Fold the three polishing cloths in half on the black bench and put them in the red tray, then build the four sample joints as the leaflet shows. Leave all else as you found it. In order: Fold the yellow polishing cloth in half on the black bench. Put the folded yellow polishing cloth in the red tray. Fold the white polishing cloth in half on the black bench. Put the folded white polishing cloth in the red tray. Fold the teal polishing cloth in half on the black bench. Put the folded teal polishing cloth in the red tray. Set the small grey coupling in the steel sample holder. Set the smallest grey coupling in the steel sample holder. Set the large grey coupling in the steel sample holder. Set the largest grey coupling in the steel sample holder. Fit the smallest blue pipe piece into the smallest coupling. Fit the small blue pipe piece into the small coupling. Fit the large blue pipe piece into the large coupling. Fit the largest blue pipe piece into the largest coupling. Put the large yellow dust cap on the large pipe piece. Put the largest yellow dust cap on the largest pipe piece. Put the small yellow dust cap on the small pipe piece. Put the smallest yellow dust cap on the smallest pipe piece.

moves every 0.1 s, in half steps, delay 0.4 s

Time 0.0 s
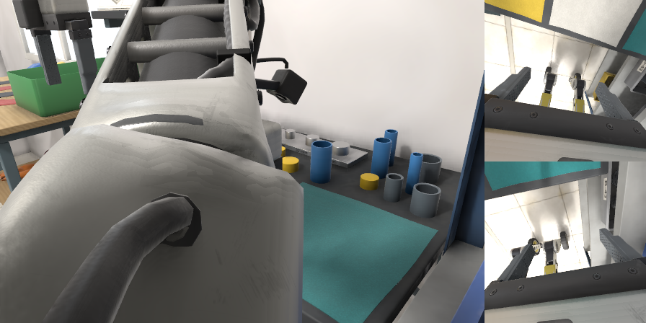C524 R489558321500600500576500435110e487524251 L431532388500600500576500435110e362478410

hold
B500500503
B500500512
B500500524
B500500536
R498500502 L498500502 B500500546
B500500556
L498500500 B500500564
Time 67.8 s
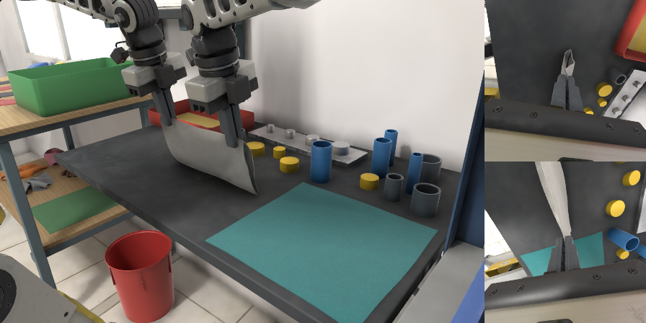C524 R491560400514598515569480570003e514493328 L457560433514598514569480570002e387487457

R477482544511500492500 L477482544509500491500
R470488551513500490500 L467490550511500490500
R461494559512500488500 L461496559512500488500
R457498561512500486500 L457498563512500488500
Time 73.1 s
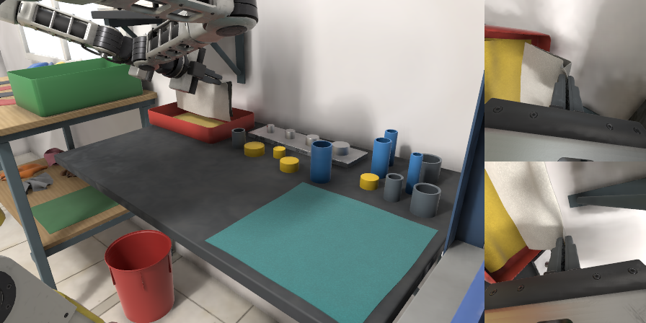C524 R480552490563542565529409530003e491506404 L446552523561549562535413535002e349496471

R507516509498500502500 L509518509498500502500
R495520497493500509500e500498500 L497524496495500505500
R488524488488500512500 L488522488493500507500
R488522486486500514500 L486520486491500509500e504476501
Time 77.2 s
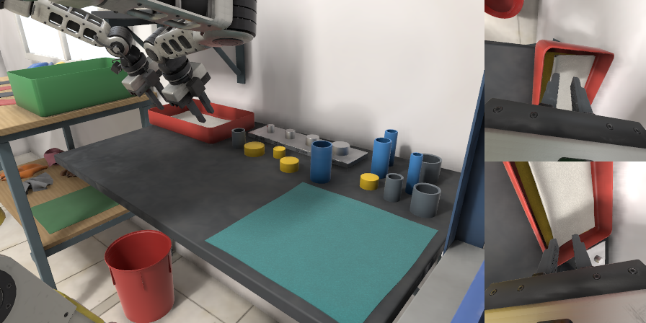C524 R470572480536586537560449561028e491509402 L436572513536586537560448561028e357490470

R484494436481502511508 L484494436481502511508e498476498
R491496431480502511500 L491498429478504514500
R491496431477504510509 L491496429478504512509
R489498429477504510500 L489496429478504512500
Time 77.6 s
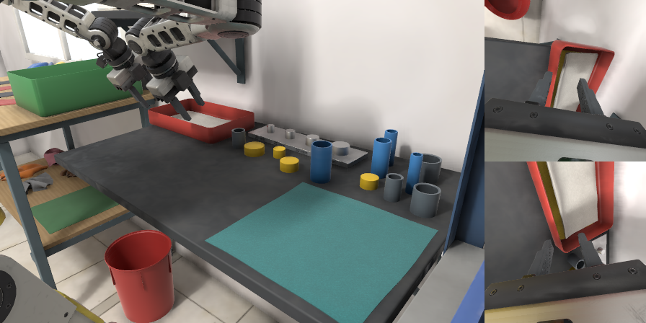C524 R463567472535586536560449562043e493506401 L429567505535586536560449562043e348483471

R489498433480502511500 L490496435480502511500
R495498458487502508500 L493498459487502506500
hold
R498500500498500500500 L500500500498500500500
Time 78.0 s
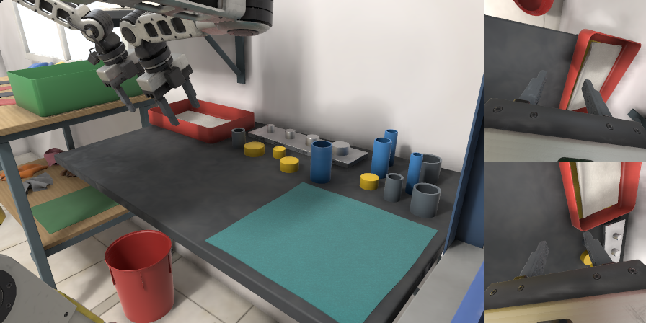C524 R460566458529593523565464567060e497505397 L426566491529593522565464567060e348479471

hold
hold
hold
B499500494
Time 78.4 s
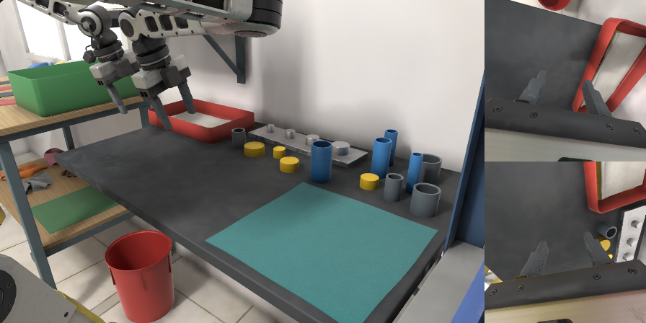C524 R459565448524596513568474569060e500506394 L425565482525596513568474569060e347478471

B499500483
L500500500 B500500471
R502500498 B501500460
L502502500 B500500449
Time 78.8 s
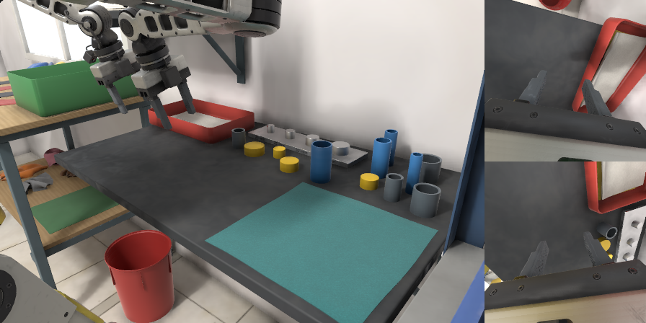C524 R459565449524596513567474569060e499506394 L425565482524596512568474569060e348478471

B500500440
R502500498 B500500433
B500500428
L502500500 B500500424
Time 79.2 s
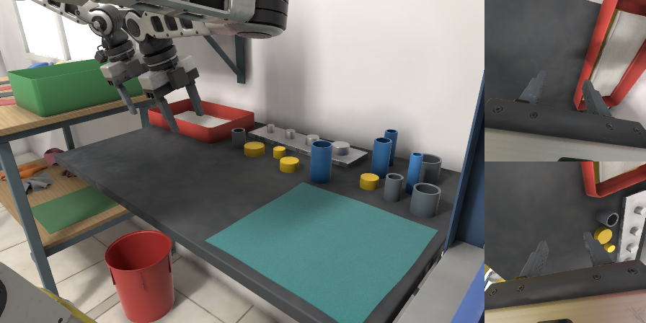C524 R465565443525596511573474564060e502506385 L434565478525596510573474564060e356479473

B500500423
B500500423
B500500425
B500500428
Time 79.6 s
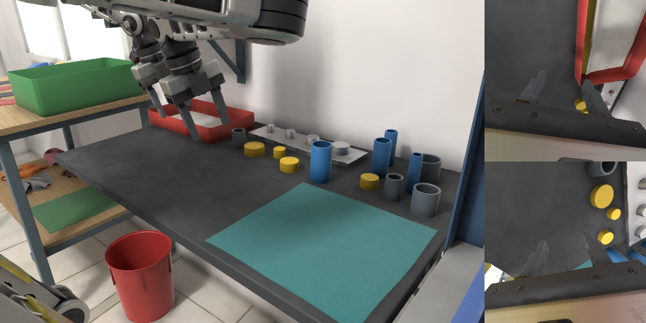C524 R480565425527596506584474548060e504506362 L456565467527596505584474548060e379479477

B500500434
B500500442
B500500452
R500500502 L498498502 B500500462
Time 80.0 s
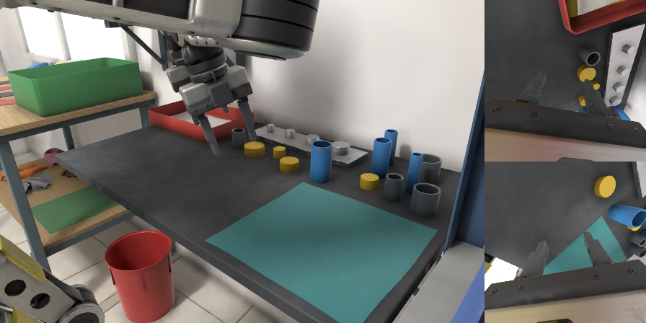C524 R492565402527596500592474528060e501506335 L479565448527596499593474528060e406479476

B500500473
L498500502 B500500485
R498500502
hold
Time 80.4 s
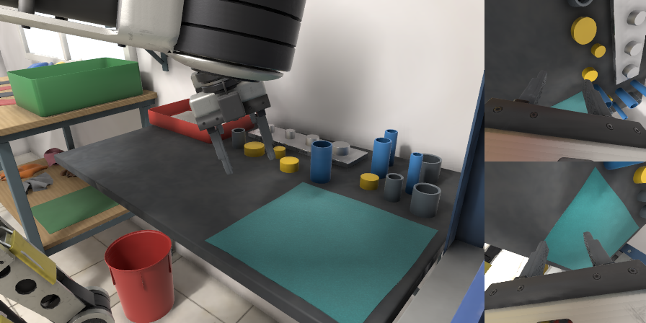C524 R498565383527596495596474511060e495506315 L493565430527596494596474511060e426479471

L500500502
hold
L500500500
hold
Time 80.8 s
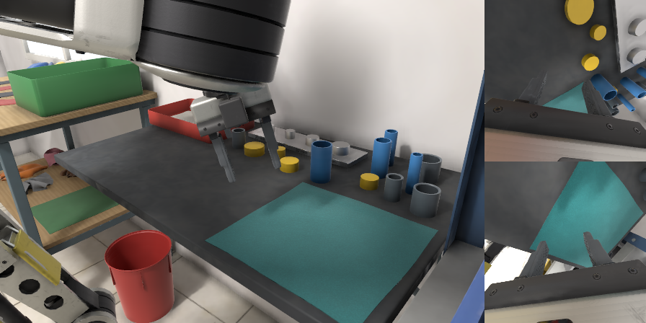C524 R499565377526596493596474506060e492506310 L496565425526596493596474505060e431479469

hold
Re498510498
Re491530497
Re487544496
Re484550499
Re482550501
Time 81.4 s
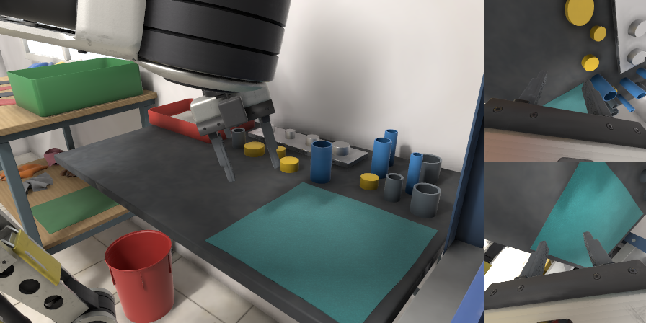C524 R498565378526596493596474506060e492506310 L496565425526596493596474506060e431479469

Re482542503
hold
hold
hold
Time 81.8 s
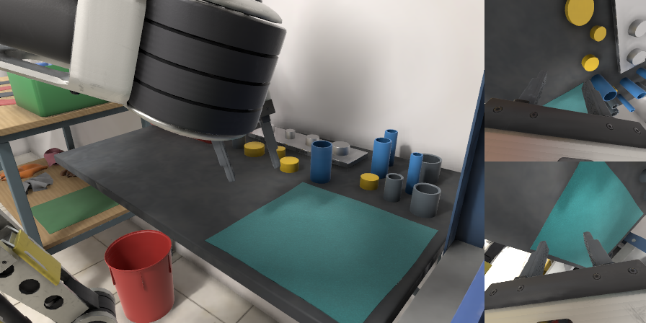C524 R498565378526596493596474506060e490514309 L496565425526596493596474506060e431479469

hold
R531500493501488504500 L501500480501488504500
R563500488501476506500 L502500461501474506500
R576500484503470508500 L502500451503470508500
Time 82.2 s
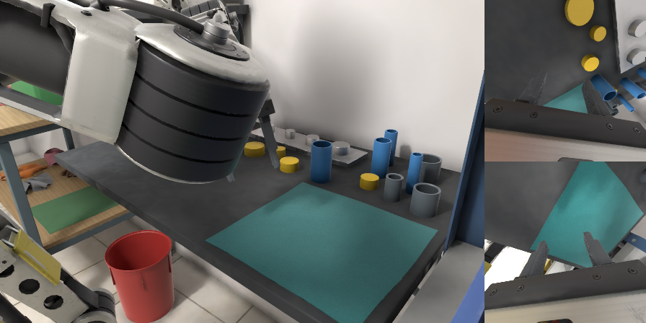C524 R498565378526596493596474506060e487519310 L496565425526596493596474506060e431478469

R575500486503470508500 L501500453503470508500
R573498486501470508500 L501500453501470508500
R573500486501470508500 L501500453501470508500
R573500486503470508500 L501500453503470508500
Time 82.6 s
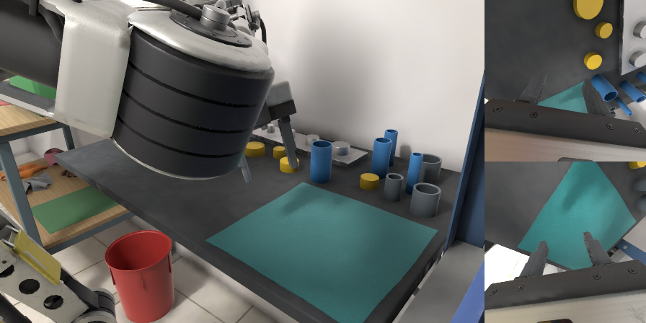C524 R509565376523597497596478520060e488516305 L496565418523597497595478520060e436478463

R570502481503470508500 L502502451502470510500
R551512466497470509500 L510514448498472511500
R531526451493472509500 L515526443493474509500
R521530442491474509500 L519530440491474509500
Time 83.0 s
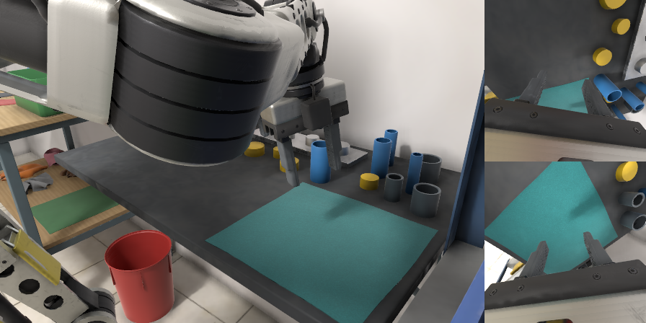C524 R523565373518598503591483538060e489514304 L496565410518598503591482538060e441478456

R519532440491474509500 L519530440491474509500
R519532440491472509500 L521530442491474509500
R519532442491474509500 L520530444491476509500
R516528461495484509500 L516530461495484507500
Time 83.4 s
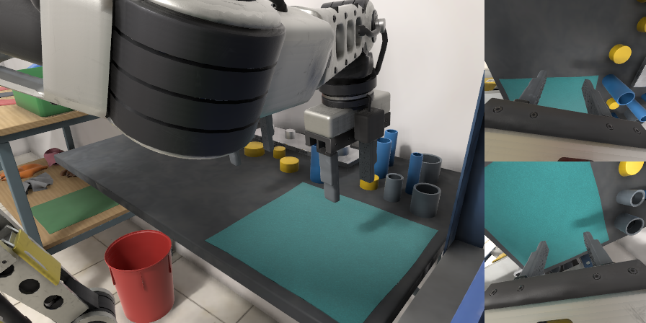C524 R533569365510599503582490556060e489512302 L499569398510599503582490557060e447482445

R515528479 L515530477501494504500
R512528488502500502500 L514528488502500502500
R510526488505500503500 L510526488502502502500
R507516493502500502500 L507516495
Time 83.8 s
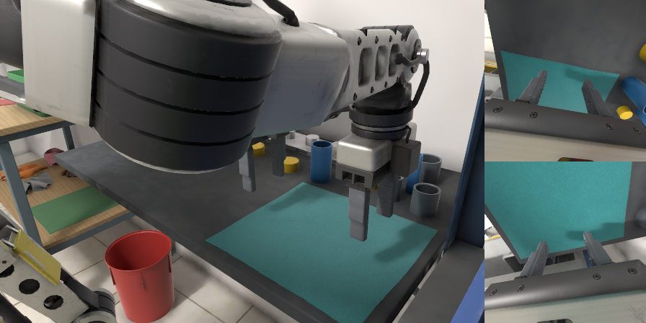C524 R537576353503600498570499571060e489513299 L503575386502600498570500571060e451492432

L504506499502500500500
hold
R500500500
L500500500
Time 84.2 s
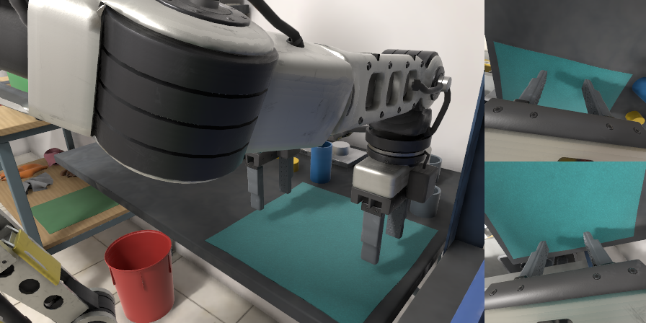C524 R540581350500600500569500572060e488515301 L506581383500600500570500572060e452499423

hold
hold
L500500502
hold
hold
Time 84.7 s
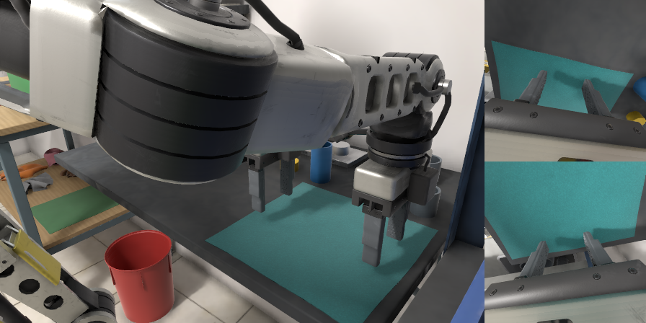C524 R540581350500600500569500572060e488515301 L506581383500600500570500572060e452499422

hold
R500508500500500500490 L500508500500500500490
R500514500500500500480 L500516500500500500480
R500518500 L500518500
R500516500 L502516500
R498514500 L500514500
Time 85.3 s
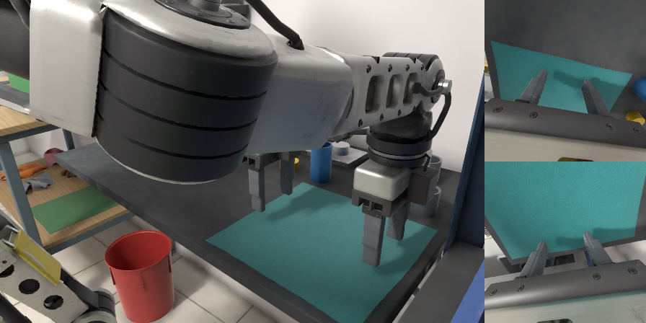C524 R540582350500600500570500572060e488515301 L506581383500600500570500572060e452499423

R500512500 L500510500
R500510502 L500508500
R500508502 L500508498
R500508500 L500508498
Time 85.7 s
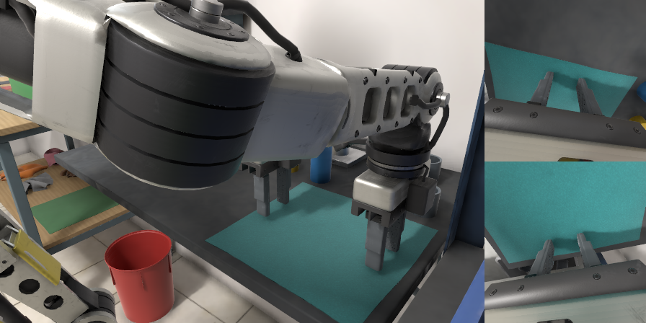C524 R540585350500600500570500572040e488516302 L506585383500600500570500572040e451502421

R500508498 L500508500
hold
hold
R500506498500500502492 L500506500500500500492
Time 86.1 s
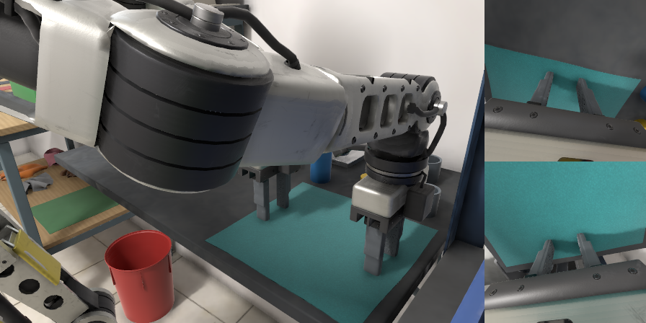C524 R540587350500600500569500572040e487517303 L506587383500600500570500572040e451503420

hold
hold
hold
R500506500500500500492 L500506502500500500492
hold
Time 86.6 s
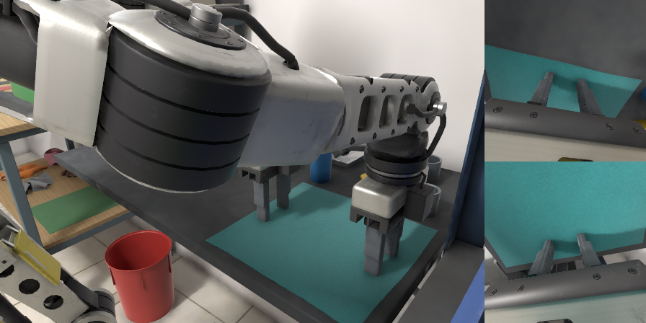C524 R540587350500600500569500572036e487517303 L506587383500600500570500572036e451504420

hold
hold
R500506498500500500493 L500506502500500500493
hold
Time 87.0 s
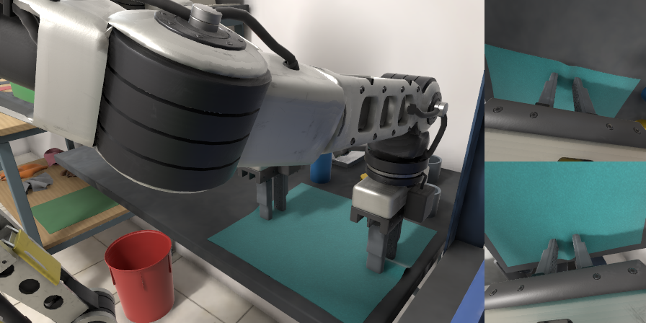C524 R540587350500600500569500572026e487517303 L506587383500600500570500572026e451504420

L500506500
hold
R500506498500500502492 L500506500500500502492
hold
R500506498498502500500
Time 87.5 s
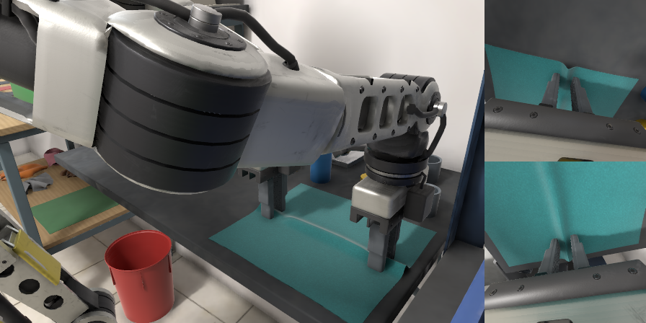C524 R540587350501600500569499572020e487517302 L506587383501600500570500572020e451503420

hold
R500506498498500500494 L498506500500500500494
R500506498500500500494 L498506500500500500494
R499506496500500500495
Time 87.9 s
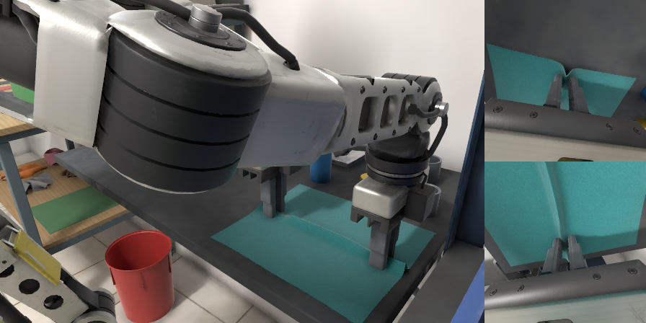C524 R540587350500600501569499572013e487517303 L506587383500600500570500572013e451504420

hold
hold
hold
hold
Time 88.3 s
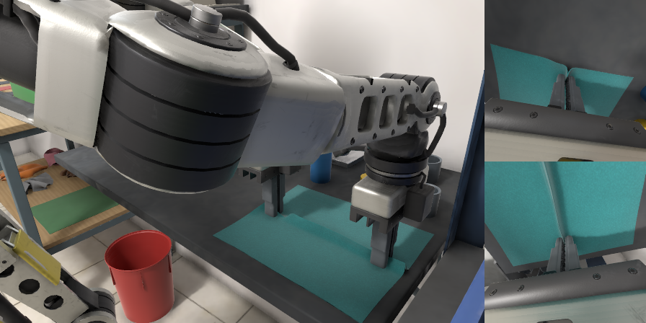C524 R540587350501600501570499571002e487517303 L506587383501600500570499572005e451504420

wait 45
R498494498 L496492501
R498480498 L494480503
R498468502 L496470503500500500495
R497466505 L496466503
R496468503 L496468503
R498468502 L497468505500500502500
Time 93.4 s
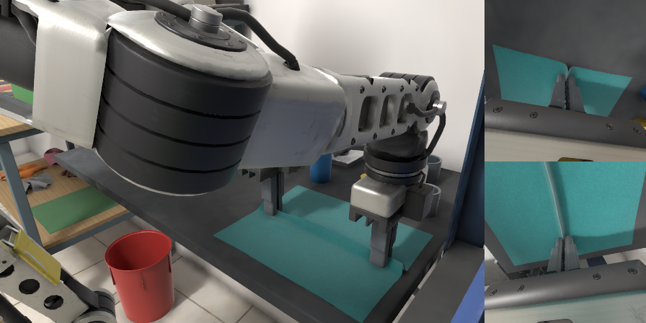C524 R539585350500600500570499572002e487517301 L506585383500600500570500572003e451502422

R493462509e507480495 L494462511
R488456516 L488454516e499456531
R485452519 L485450519
R485450519 L485452519
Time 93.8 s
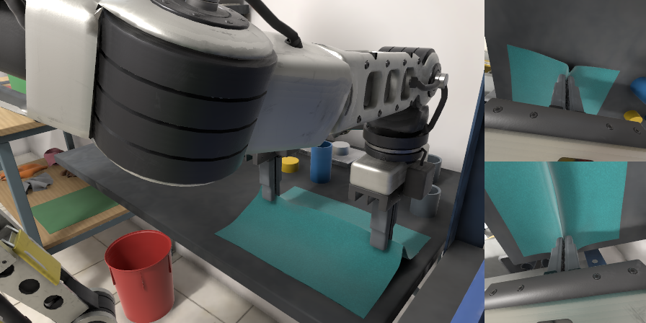C524 R539579351500600500570499572002e488515300 L505579384500600500570500572002e452498424

R487450518 L487452518
R486452516 L487452518
R485452519 L485452519
R483456521 L483454521
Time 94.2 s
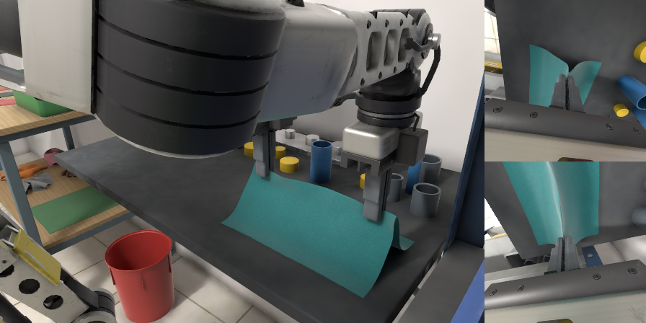C524 R536569354501600500570499572002e489510299 L502569387500600500570500572002e451489430

R475470534500502502500 L477470536500504500500
R465488546500506502500 L472488553500506500500
R458496553500508500500 L469498562500508502500
R455498550500510500500 L467498560500510502500
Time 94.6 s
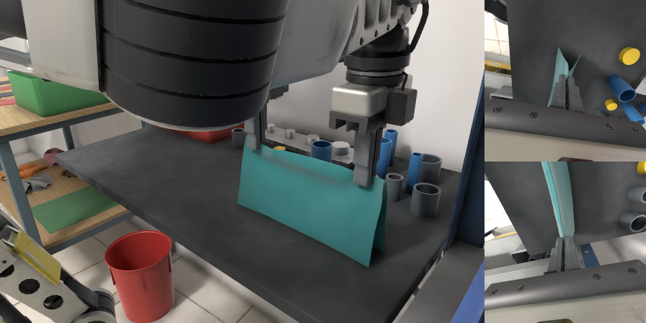C524 R533558358501600500570499572002e490506300 L499558392500600500570500572002e449480439

R449500538500516500500 L470498555500516500500
R444500527500522500500 L474500551500522500500
R439500524500524500500 L473502549500526502500
R439500522500526502500e498508500 L473500547500526502500
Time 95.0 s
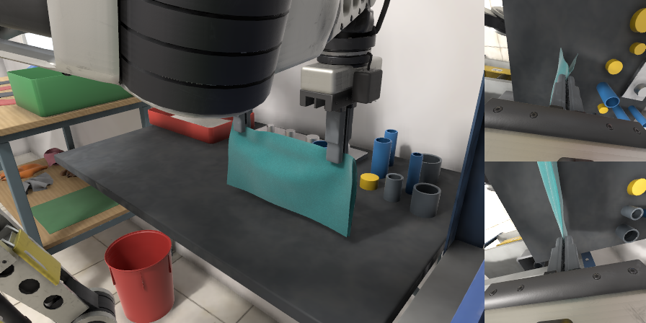C524 R525556368500600500573500568002e491507303 L493556402500600500573500568002e445477448

R446500515500526502500e500504500 L479500536500524500500
R455500507500524500500 L488500524500522500500
R458500505500522500500 L491500520500522500500e488494514
R456500505500520502500 L489500520500522500500
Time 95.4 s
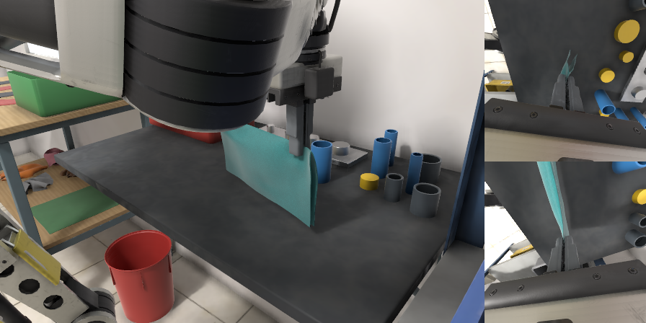C524 R511556374500600500585500553002e491510305 L486556414500600500585500553002e437476461

R457500507500520502500 L487500518500522500500
R456502505500522500500 L491500518500522500500
R454500505500526500500 L495500517500526500500
R450500504500530500500 L498500514500528500500
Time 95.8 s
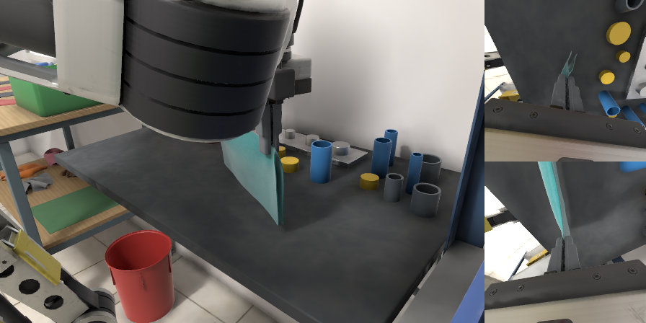C524 R503556375500600500592499540002e490510305 L484556419500600500592500540002e435475464

R448500504498532500500e501502506 L500500512500530500500
R452500504500530502500e505488505 L500500512502530500500
R472498502500518502500 L499500508500518500500
L501500504500506500500
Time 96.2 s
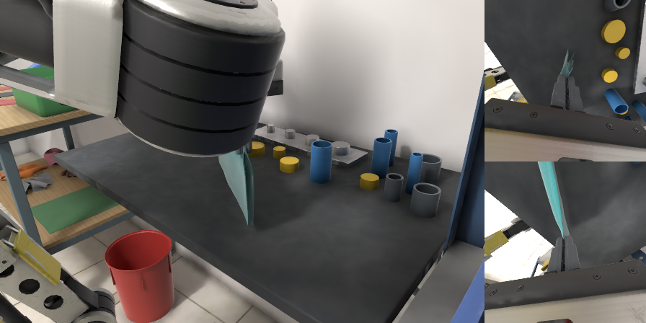C524 R491556377500600501598499520002e489513305 L482556423500600499598500520002e431475468

hold
R500502500
hold
hold
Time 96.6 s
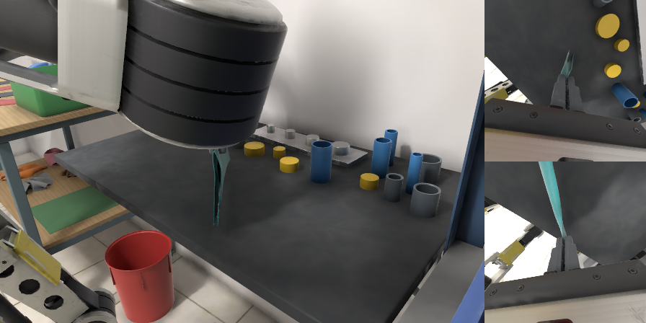C524 R485556377500600500600500506002e490512306 L482556425500600500600500506002e431476469

hold
hold
hold
hold
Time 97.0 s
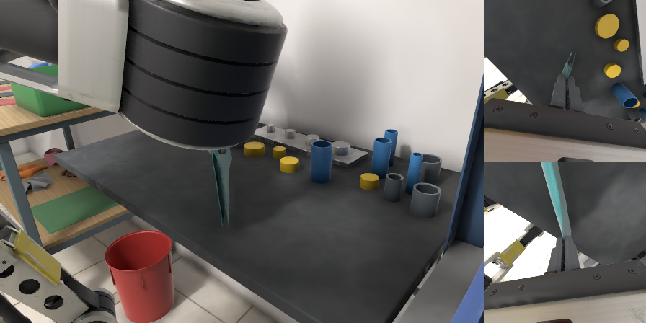C524 R485556377500600500600500506002e490512306 L482556425500600500600500506002e431476469

hold
hold
hold
hold
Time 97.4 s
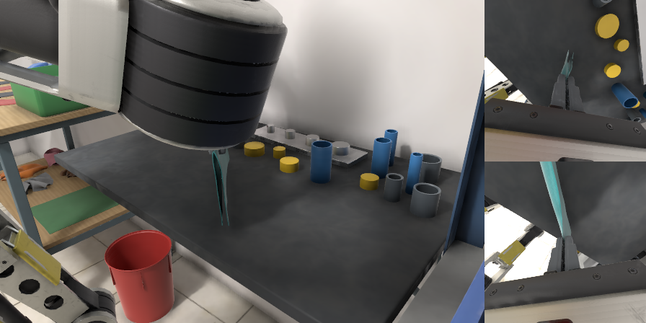C524 R485556377500600500600500506002e490512306 L482556425500600500600500506002e431476469

hold
hold
hold
hold
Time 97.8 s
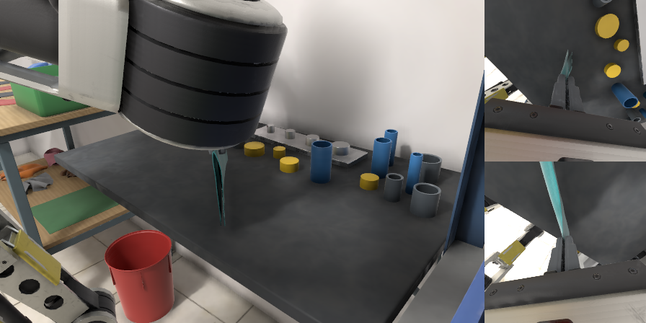C524 R485556377500600500600500506002e490512306 L482556425500600500600500506002e431476469

hold
hold
hold
hold
